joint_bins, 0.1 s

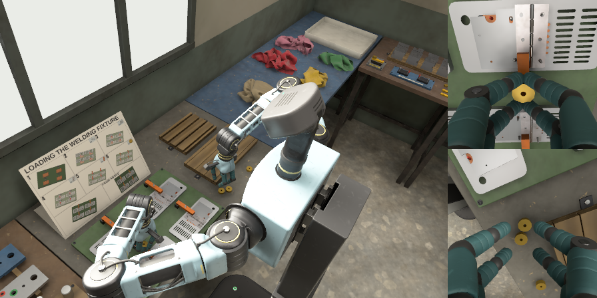R joints 91 54 -114 131 -107 72 -79, 336 -165 79, 1 1 -100, 93 -36 1, 25, tips 18 -21 131, 19 21 131, -19 21 131, -19 -21 131. L joints 79 60 -105 119 -107 72 150, 387 219 50, 0 0 -100, 4 100 0, 0, tips 19 8 131, 19 -6 132, -19 -6 132, -19 7 131. Torso joints 764. Base. Camera -96 626 1139, 35 -62 -70, -81 -57 10

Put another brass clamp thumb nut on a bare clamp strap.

127 131 127 129 126 127 129 54 128 128 128 128 127 128 128 128 128 128 128 128 128 128 128 128 128 128 128 0 128 128 128 128 128 128 128 128 128 128 128 128 128 128 128 128
